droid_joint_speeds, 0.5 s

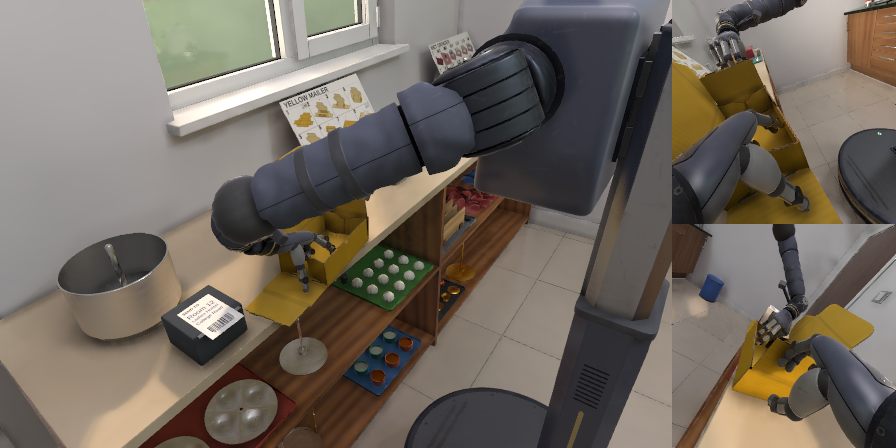R joints 31 34 -39 79 106 -67 -78, 503 -104 888, -1 44 -90, 5 90 44, 41, tips 15 18 124, 23 75 126, 6 75 125, -10 41 66, -21 39 59. L joints 63 35 -104 64 -33 59 94, 455 132 815, -37 -22 -90, -6 98 -21, 96, tips 15 12 123, 24 -106 124, 6 -106 125, -9 -40 66, -22 -38 60. Torso joints 776. Base. Camera -120 715 1433, 56 -64 -52, -78 -62 -8

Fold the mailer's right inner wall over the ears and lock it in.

[0.21, -0.30, -0.14, -0.40, -0.04, -0.27, -0.32, 0.56, 0.000, 0.000, 0.000, 0.000, 0.000, 0.000, 0.000, 0.000, 0.000, 0.000, 0.000, 0.000, 0.000, 0.000, 0.000, 0.00, 0.00, 0.00, 0.00, 0.00, 0.00, 0.00, 0.00, 0.000, 0.000, 0.000, 0.000, 0.000, 0.000, 0.000, 0.000, 0.000, -0.002, -0.001, 0.000, 0.000, 0.000, 0.000, 0.000, 0.000, 0.000, 0.000]
